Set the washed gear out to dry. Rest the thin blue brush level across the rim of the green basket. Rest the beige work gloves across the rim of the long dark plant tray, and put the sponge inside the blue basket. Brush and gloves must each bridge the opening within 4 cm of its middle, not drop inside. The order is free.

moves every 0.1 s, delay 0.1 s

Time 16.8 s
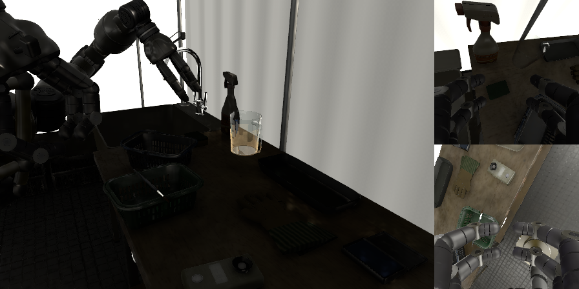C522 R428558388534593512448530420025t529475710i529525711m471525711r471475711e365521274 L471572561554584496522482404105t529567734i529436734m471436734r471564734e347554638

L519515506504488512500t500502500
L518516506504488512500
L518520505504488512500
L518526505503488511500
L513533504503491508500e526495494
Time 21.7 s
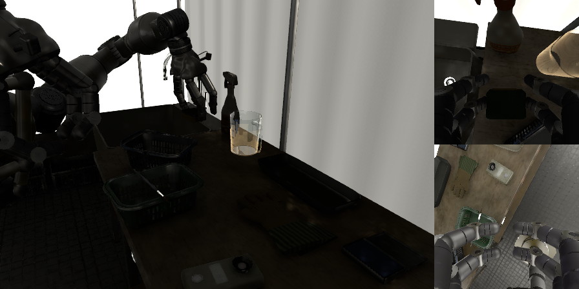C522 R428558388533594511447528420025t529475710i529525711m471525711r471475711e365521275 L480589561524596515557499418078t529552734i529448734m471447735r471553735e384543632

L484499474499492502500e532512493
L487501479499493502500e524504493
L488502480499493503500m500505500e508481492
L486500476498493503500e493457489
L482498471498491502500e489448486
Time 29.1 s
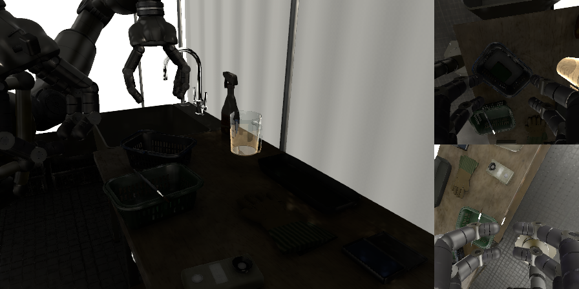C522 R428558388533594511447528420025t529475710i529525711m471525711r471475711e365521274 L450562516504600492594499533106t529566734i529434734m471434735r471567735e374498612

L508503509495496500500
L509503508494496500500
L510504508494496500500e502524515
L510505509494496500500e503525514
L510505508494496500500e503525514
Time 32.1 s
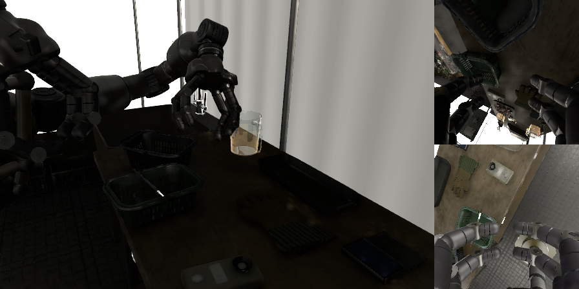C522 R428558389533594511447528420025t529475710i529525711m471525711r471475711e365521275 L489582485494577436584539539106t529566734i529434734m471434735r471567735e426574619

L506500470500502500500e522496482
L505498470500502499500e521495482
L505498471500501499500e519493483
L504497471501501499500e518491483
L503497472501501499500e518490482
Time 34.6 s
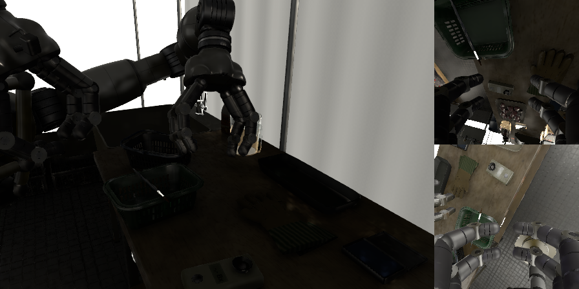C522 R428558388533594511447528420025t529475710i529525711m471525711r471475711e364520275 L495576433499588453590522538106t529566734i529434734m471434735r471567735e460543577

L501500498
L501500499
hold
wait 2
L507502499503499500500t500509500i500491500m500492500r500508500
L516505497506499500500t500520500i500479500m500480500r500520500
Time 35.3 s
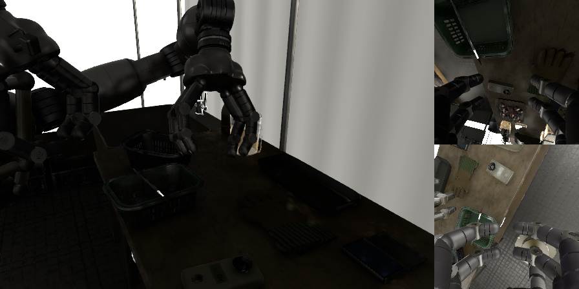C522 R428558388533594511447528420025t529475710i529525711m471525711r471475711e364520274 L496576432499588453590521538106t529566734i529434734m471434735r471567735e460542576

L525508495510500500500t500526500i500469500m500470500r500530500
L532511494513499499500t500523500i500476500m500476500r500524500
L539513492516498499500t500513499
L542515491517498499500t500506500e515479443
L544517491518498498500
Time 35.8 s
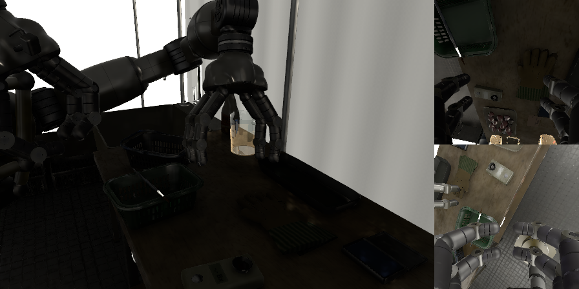C522 R428558389532594511447528420025t529475710i529525711m471525711r471475711e365520275 L510581430499596470589515543169t529597735i529402735m471403735r471598735e467537558

L544519491518498497500
L536526492516499497500
L526532495512499497500
L515533498507499497500
L505526500
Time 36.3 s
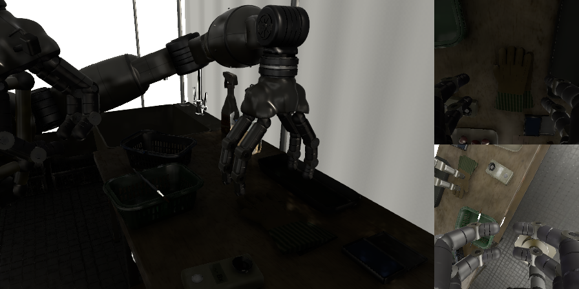C522 R428558388532594511447528420025t529475710i529525711m471525711r471475711e364520275 L531594427497600498589503546172t529599735i529402735m471402735r471598735e474533529

L500516500
hold
hold
hold
L501506503
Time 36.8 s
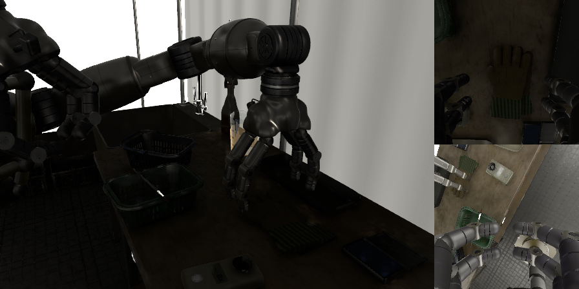C522 R428558388533594511447528420025t529475710i529525711m471525711r471475711e364520274 L532601427500600500588500547172t529599735i529402735m471402735r471598735e475536528

L501514505
L502521506
L502525506
L501526505
L500525503499500499500
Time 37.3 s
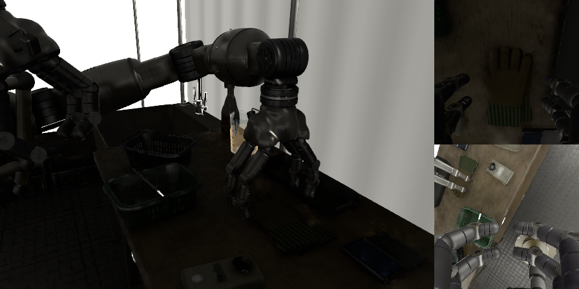C522 R428558388533594511447528420025t529475710i529525711m471525711r471475711e364520274 L533609430500600500588500547172t529599735i529402735m471402735r471598735e475539532

L500519501
L500513500e500502503
L500506499
hold
hold
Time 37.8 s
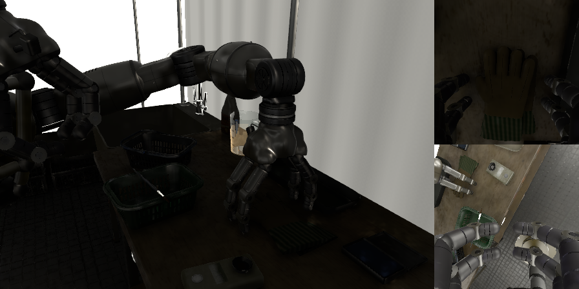C522 R428558388533594511447528420025t529475710i529525711m471525711r471475711e364520274 L533618430501600500588499547172t529599735i529402735m471402735r471598735e476543534

L500500500
hold
L500502500501500501500
L500505500
L500506500
L500506501500499500500
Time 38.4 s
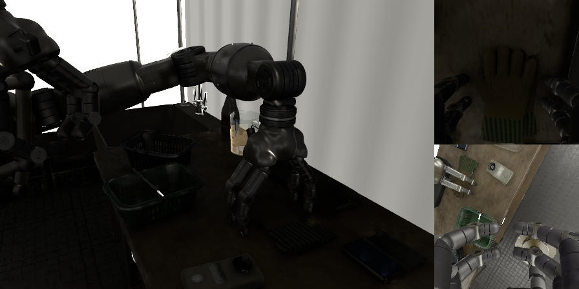C522 R428558388533594511447528420025t529475710i529525711m471525711r471475711e364520274 L533619430500600500588500547172t529599735i529402735m471402735r471599735e476543533

L500500500500500500500
hold
hold
hold
hold
hold
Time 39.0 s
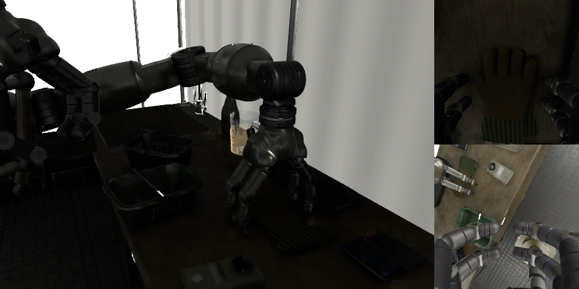C522 R428558388533594511447528420025t529475710i529525711m471525711r471475711e364520274 L533619430500600500588500547172t529599735i529402735m471401735r471599735e476543533

L500501501500499500500t500491500i500504500m500504500r500496500
hold
Lt500494500i500504500r500496500
Lt500500499i500505500m500504500r500496500
Lt500501500i500505500m500504500r500495500
Lt500501500i500505500m500505500r500495500
Lt500498500i500505500m500505500r500495500
Lt500497500i500501500m500505500r500495500
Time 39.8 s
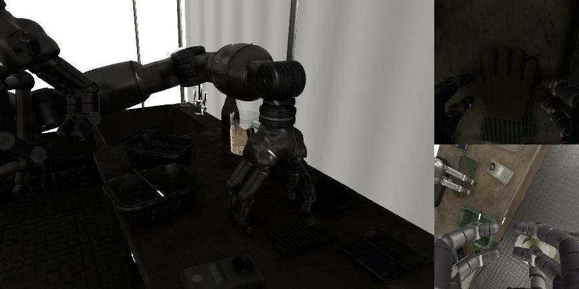C522 R428558388533594511447528420025t529475710i529525711m471525711r471475711e364520274 L533619431500600500588500547158t529592734i529408734m471407735r471593734e476543534

Lt500497500m500505500r500494500
Lt500497500m500506500r500494500
Lm500506500r500494500
Lt500497500m500506500r500499500
Lt500503500m500506500
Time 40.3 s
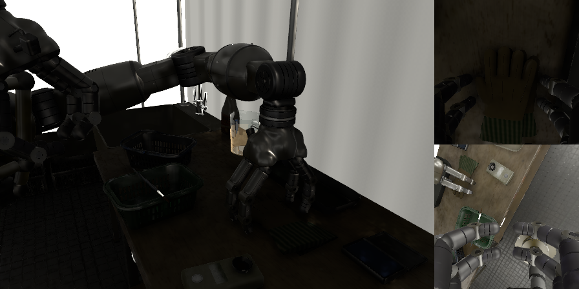C522 R428558388533594511447528420025t529475710i529525711m471525711r471475711e364520274 L533619431500600500588500547153t529588734i529409734m471413734r471588734e476543534

Lt500500501i500504501m500504501r500495501
L500501498504500502500t500496501i500509501m500509501r500489501
L502500496511500505500t500490501i500515502m500514502r500483502
L503500495516501508500t500490500i500515501m500516501r500481501
L502501494517501509500i500515501
L502503495518500509500e499499430
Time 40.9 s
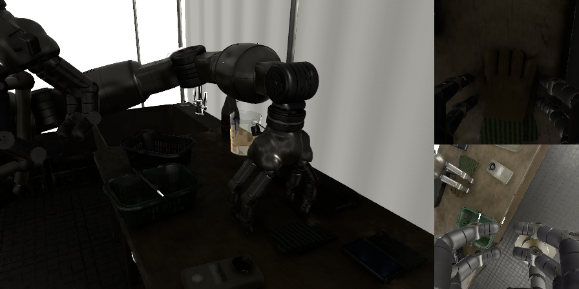C522 R428558388532594511447528420025t529475710i529525711m471525711r471475711e365520275 L533618430493599512588500547149t530586735i529411735m471416734r471587734e477542520

L502504495519500509500e495501425
L502504495517501508500e494507430
L501506496515501507500e491507437
L500508497513501507500e485499439
L499511498512501506500e482496440
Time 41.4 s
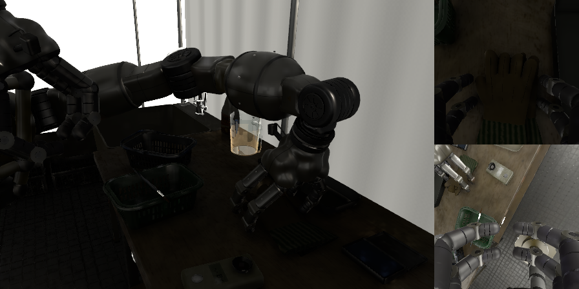C522 R428558389532594511447528420025t529475710i529525711m471525711r471475711e365520275 L534616429479590537588500548149t530586735i529411735m471417734r471587733e475542487

L500510499510501505500e481498443
L501508501505501502500t500492500i500510500m500515501r500480502e487493470
L500507503497501497500t500493500i500509499m500515500r500479501e497477516
L498507507490501494500t500493500i500509499m500516500r500481501e505467552
L497507508485501492500t500492500i500510499m500517500r500487500e509469571
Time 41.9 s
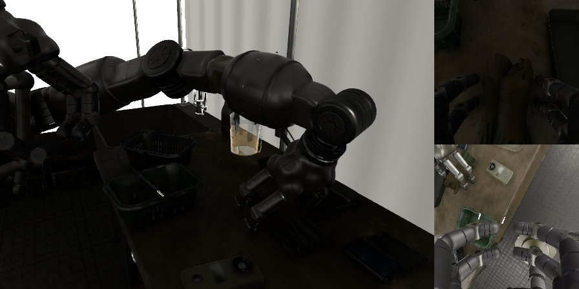C522 R428558388533594511447528420025t529475710i529525711m471525711r471475711e365520275 L534615428476586544588500547124t530576735i529426735m471424734r471574734e468534471

L498507507484500492500t500490499i500510499m500517500r500491500e506477576
L498507507484499492500t500490499i500510499m500518500r500492499e504486572
L499506506485499493500t500488499i500512499m500520499r500490499e503494565
L499505505488499494500t500489499i500512499m500519499r500486498e503501552
L500504503492498496500t500489499i500511499m500517499r500486499e503505534
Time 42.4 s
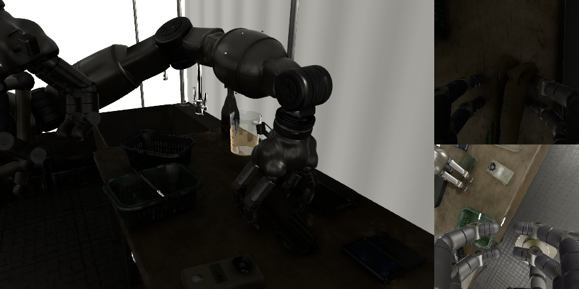C522 R428558388533594512447528420025t529475710i529525711m471525711r471475711e364521274 L533618429491598518589500546098t530563734i529440734m471438734r471558734e470522508

Lt500489499i500510499m500515499r500487499
Lt500489499i500509499m500513499r500490499
Lt500490499i500509499m500513499r500490499
Lt500491499i500509499m500512499r500491499
L501499501502500501500t500497500i500502500m500505500r500497500
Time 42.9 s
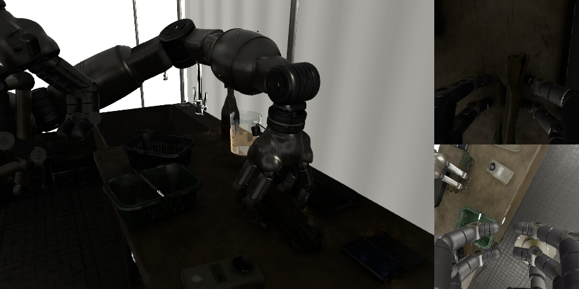C522 R428558388533594511447528420025t529475710i529525711m471525711r471475711e364520274 L533618430494599511588500547066t530547733i529456732m471456733r471540732e471523517

L502498500507500503500t500504500i500496500m500498500r500502500
L503497498511500505500t500506500i500494500r500503500
L502497496512500505500t500504500m500498499
L501498497510501504500
L500499498506501502500
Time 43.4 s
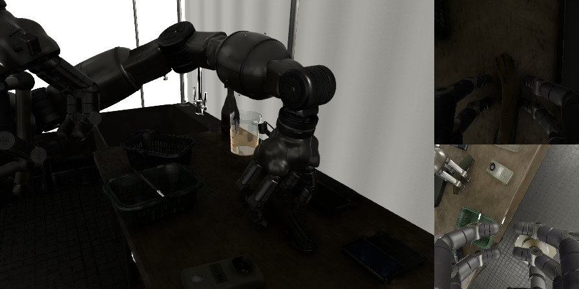C522 R428558388532594511447528420025t529475710i529525711m471525711r471475711e364520275 L533617430487597522588501547070t530550733i529454732m471453733r471541732e472526504

L500501499503500500500
Lm500502500
Lt500499500
Lt500503502i500499503m500498502r500501503
L500500500i500501503r500499503
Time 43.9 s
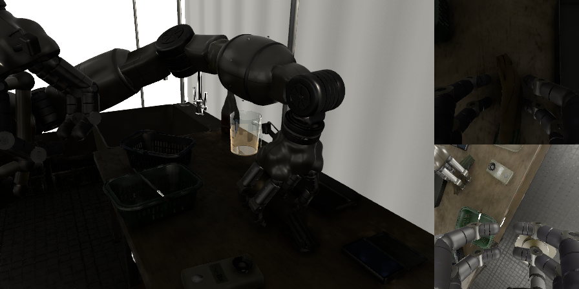C522 R428558388533594511447528420025t529475710i529525711m471525711r471475711e364520274 L533617430485595528588500547071t530551733i529453732m471453733r471542732e472527498

L499500499i500502502m500498501r500498502
Li500505500r500495500
Li500506500r500494500
Lr500494500
Li500501500r500494500
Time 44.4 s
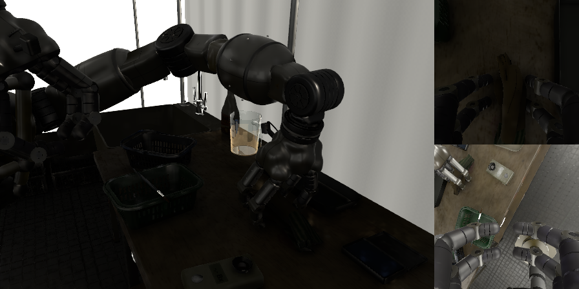C522 R428558388533594511447528420025t529475710i529525711m471525711r471475711e364520274 L533617430486595528588499547072t530554735i529456735m471451734r471539735e471527498

Lt500498500i500503499m500502500r500497499
Lt500490498i500514496m500513498r500487496
Lt500483496i500524493m500524494r500477492
Lt500482496i500528492m500527493r500472491
L501500500i500525493m500527493r500473491
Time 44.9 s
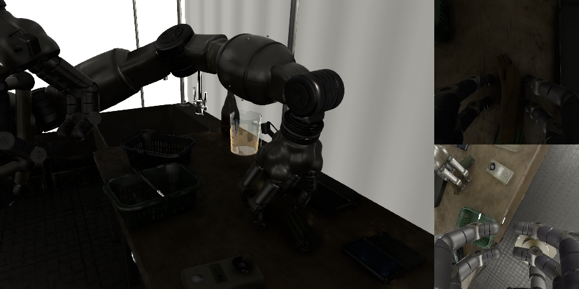C522 R428558388533594511447528420025t529475710i529525711m471525711r471475711e364520274 L533616429486595528588500547061t530548734i529461733m471454734r471535734e471527498

L501494500500500499500t500488497m500528492
L501485500i500523493
L500471500t500495498r500475492
L500459500
L500451501500501500500
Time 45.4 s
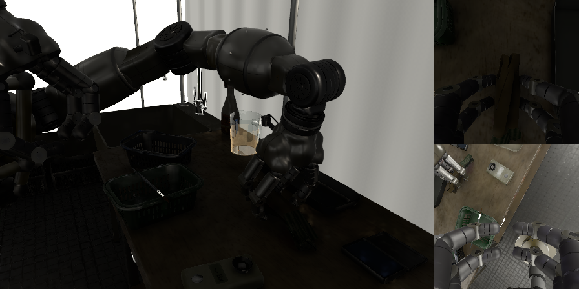C522 R428558388533594511447528420025t529475710i529525711m471525711r471475711e364520274 L533610429486595528588499547049t530540732i529466733m471457734r471534733e470524497

L500449501500502500500
L502462506500507500500
L504480512501514500500e494487506
L505496516501518500500
L505501516501518500500
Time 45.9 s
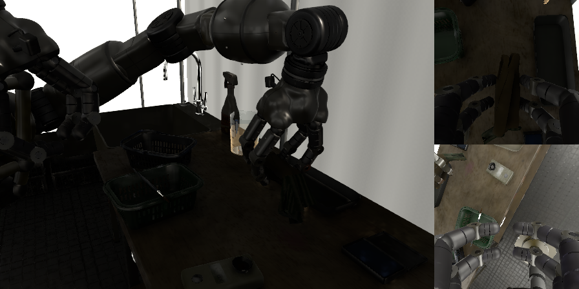C522 R428558388533594511447528420025t529475710i529525711m471525711r471475711e364520274 L534588432490595529593499536049t530541732i529466733m471457734r471535733e466516498

L505501516500517500500
L505501516500518500500
L504500516500518500500
L504500516500518500500t500495499i500519494
L505501517500517500500
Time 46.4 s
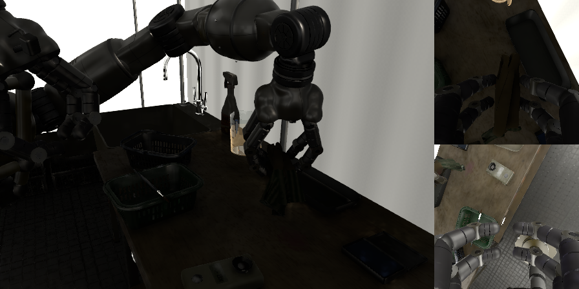C522 R428558388533594511447528420025t529475710i529525711m471525711r471475711e364520274 L537589441501595531600499501049t530541732i529466733m471457734r471535733e466513509

L505501517500517501500
L505500516500517501500m500525492
L505500516499517500500e497497525
L504501516499517500500
L504501517500517500500
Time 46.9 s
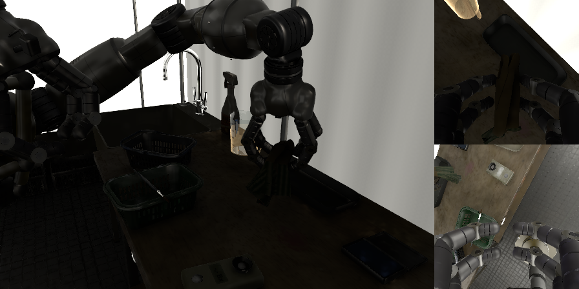C522 R428558388533594512447528420025t529475710i529525711m471525711r471475711e364520274 L541589451511595529594499466049t530541732i529466733m471457734r471535733e465512523

L505500517500518500500
L505500516499518501500
L505501517499518501500
L505502517500517500500
L505501517500517500500
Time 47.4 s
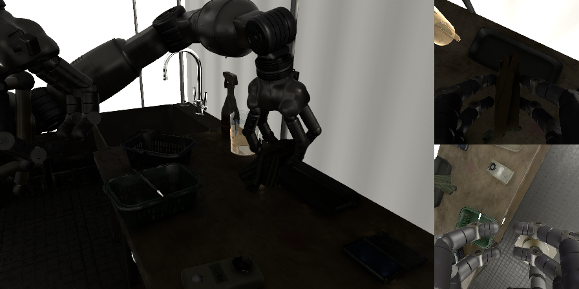C522 R428558388533594512447528420025t529475710i529525711m471525711r471475711e364520274 L544590459520595524576500436049t530541732i529466733m471457734r471535733e463514539

L505500517500517501500e494504527
L507501518499517501500
L510504519499516500500
L521514521500512500500
L532524522500506500500m500525492
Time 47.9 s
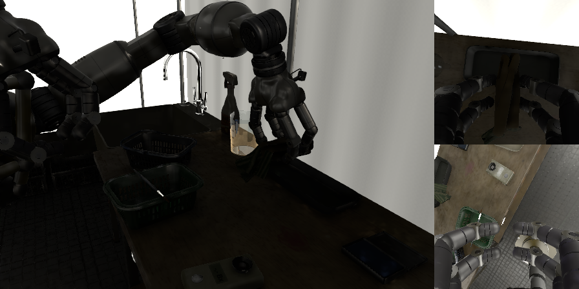C522 R428558388533594511447528420025t529475710i529525711m471525711r471475711e364520274 L548591469527595515551500414049t530541732i529466733m471457734r471535733e460518554

L534528518
L530526515
L521520510e504508499
L513516506
L506509503
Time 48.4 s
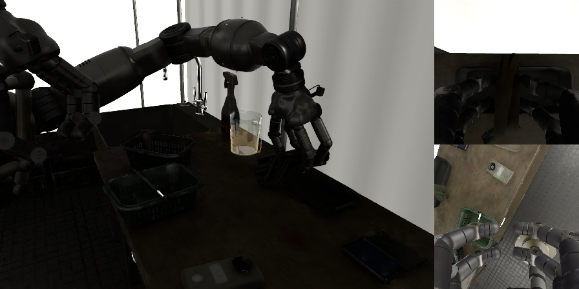C522 R428558388533594511447528420025t529475710i529525711m471525711r471475711e364520274 L564605478526595514546500411049t530541732i529466733m471457734r471535733e464526556

hold
hold
hold
Lm500526491
L500500500500501500500t500497499i500511497m500516495r500484496
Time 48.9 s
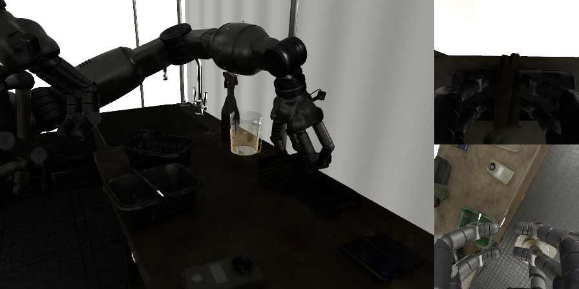C522 R428558388533594511447528420025t529475710i529525711m471525711r471475711e364520274 L565607479528595514546500411049t530541732i529466733m471457734r471535733e464527556

L500501500t500499500i500502500m500503500r500497500
Lt500502500i500498500m500498500r500501500
L500502500t500504500i500496500m500496500r500503500
L500502500t500508500i500488500m500493500r500511500
L500502500t500523501i500473501m500479500r500528500
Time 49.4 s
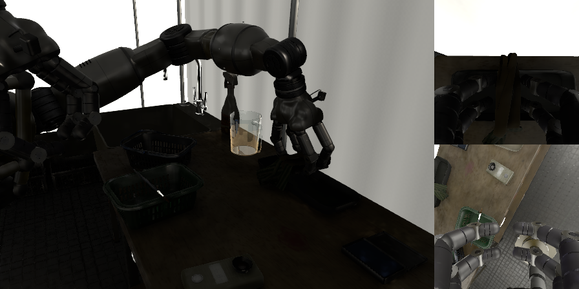C522 R428558388533594511447528420025t529475710i529525711m471525711r471475711e364520274 L565608479528595514545500411054t530544733i529464733m471454734r471537734e464527556

Lt500538501i500464501m500469500r500535500
L500502500t500535500i500460501m500464500r500539500
Lt500530500i500463500m500467500r500535500
Lr500526500
Lt500510501m500490500r500517499
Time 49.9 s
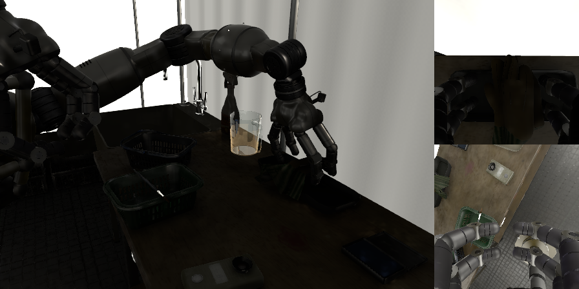C522 R428558388533594511447528420025t529475710i529525711m471525711r471475711e364520274 L565609479528595514545500411148t530589734i529415735m471413735r471585735e465528556

Lr500505500
Lt500501500r500499500
Lt500498500
Lr500496500
hold
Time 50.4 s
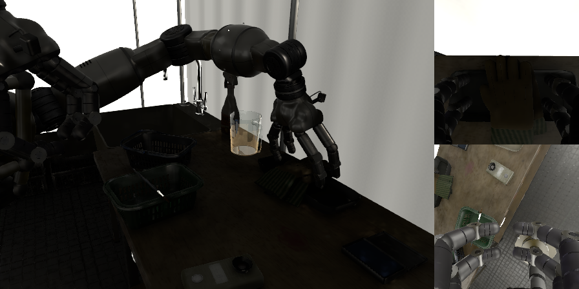C522 R428558388533594511447528420025t529475710i529525711m471525711r471475711e364520274 L565609479528595514545500411169t530598734i529404734m471403735r471599734e464528556

hold
hold
L500492500
L500483500
L500472500
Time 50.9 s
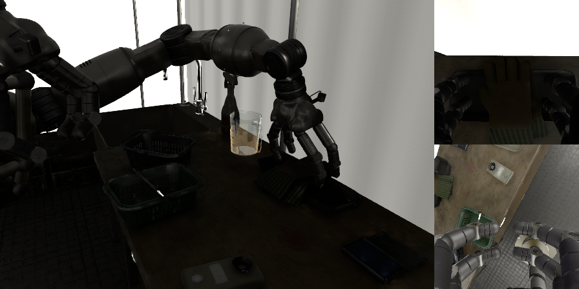C522 R428558388533594511447528420025t529475710i529525711m471525711r471475711e364520274 L566608479528595514545500411168t530597735i529404734m471403735r471597734e464527556

L499466499
L496460498r500500501e494482493
L491457495
L481460490
L472466486
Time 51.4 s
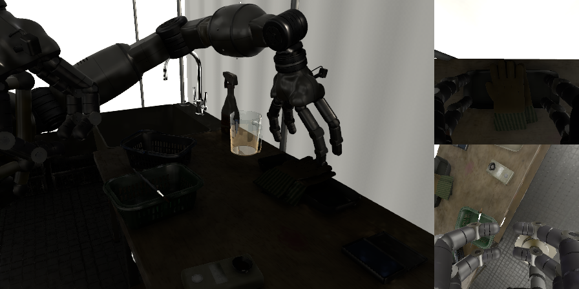C522 R428558388532594511447528420025t529475710i529525711m471525711r471475711e365520274 L563588478528595513545499411168t530597735i529404734m471403735r471597735e462520554

L468472484r500500499
L469476484
L475482487
L481487490e495489495
L490493494
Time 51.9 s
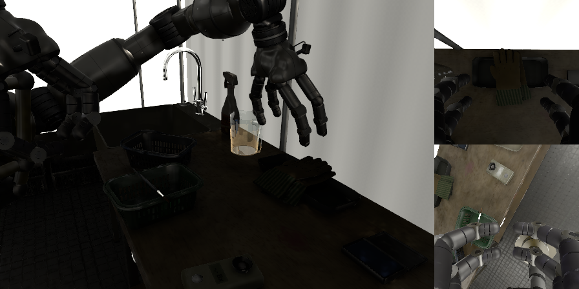C522 R428558388533594511447528420025t529475710i529525711m471525711r471475711e364520274 L548573470529595514545499411168t530597735i529404734m471403735r471597734e457513555

hold
L500502500
hold
hold
L500499500
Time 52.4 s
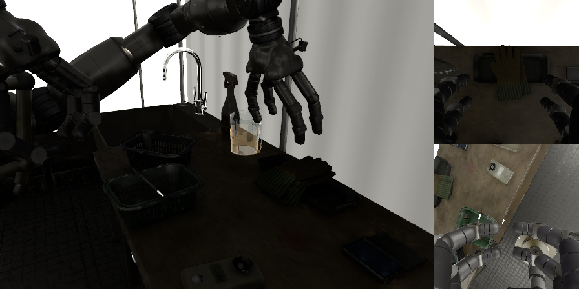C522 R428558388533594511447528420025t529475710i529525711m471525711r471475711e364520274 L545571469528595514545500411168t530597735i529404734m471403735r471597734e456511553

hold
hold
hold
hold
hold
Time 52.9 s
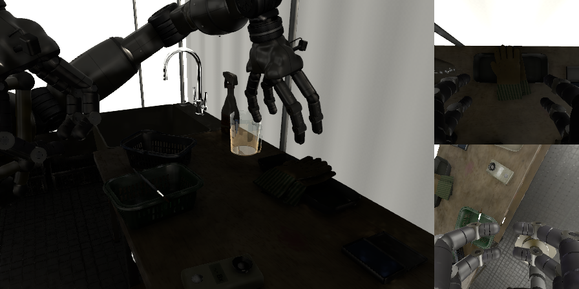C522 R428558388533594511447528420025t529475710i529525711m471525711r471475711e364520274 L545571469528595514545500411168t530597735i529404734m471403735r471597734e456511553

hold
hold
hold
hold
hold
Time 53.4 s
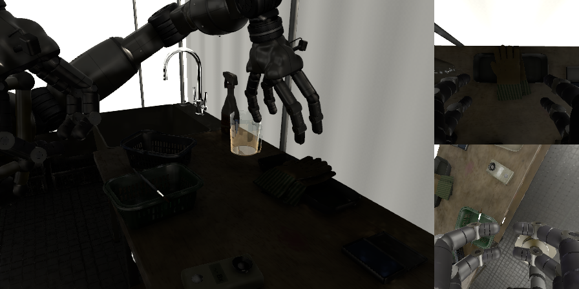C522 R428558388533594511447528420025t529475710i529525711m471525711r471475711e364520274 L545571469528595514545500411168t530597735i529404734m471403735r471597734e456511553

done
